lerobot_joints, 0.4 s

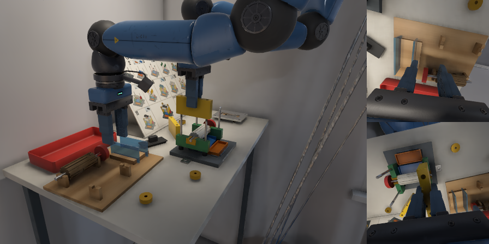R joints -42 11 93 0 -104 43, 393 68 161, 0 0 -100, 1 100 0, 15. L joints 1 15 75 0 -91 1, 529 226 94, 0 0 -100, -5 100 0, 41. Torso joints 808. Base. Camera 129 626 326, 44 -83 -34, -88 -47 2
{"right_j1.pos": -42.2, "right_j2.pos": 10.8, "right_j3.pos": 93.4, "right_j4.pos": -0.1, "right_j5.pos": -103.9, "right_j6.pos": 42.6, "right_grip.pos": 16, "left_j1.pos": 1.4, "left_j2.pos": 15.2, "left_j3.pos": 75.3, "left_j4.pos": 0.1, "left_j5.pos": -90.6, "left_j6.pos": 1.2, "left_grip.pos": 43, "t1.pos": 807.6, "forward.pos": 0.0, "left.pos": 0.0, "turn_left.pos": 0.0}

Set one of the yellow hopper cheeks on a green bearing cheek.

{"right_j1.pos": -42.3, "right_j2.pos": 10.2, "right_j3.pos": 85.1, "right_j4.pos": -0.1, "right_j5.pos": -95.0, "right_j6.pos": 42.7, "right_grip.pos": 8, "left_j1.pos": 1.4, "left_j2.pos": 15.2, "left_j3.pos": 75.4, "left_j4.pos": 0.1, "left_j5.pos": -90.6, "left_j6.pos": 1.2, "left_grip.pos": 43, "t1.pos": 807.6, "forward.pos": 0.1, "left.pos": -0.1, "turn_left.pos": 0.0}
